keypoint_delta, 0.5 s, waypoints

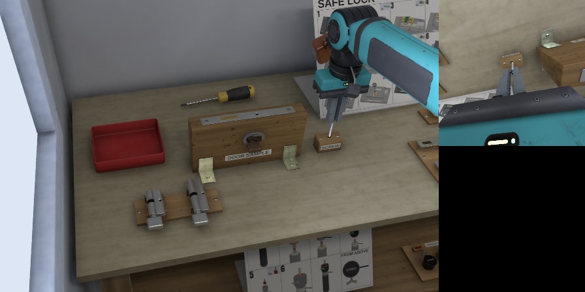R 277 701 866, 1 100 0, -97 0 -23, 8. Base. Camera 800, 1 68 73, 100 -2 0

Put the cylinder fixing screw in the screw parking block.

R499533499493500499508500503 B500500500
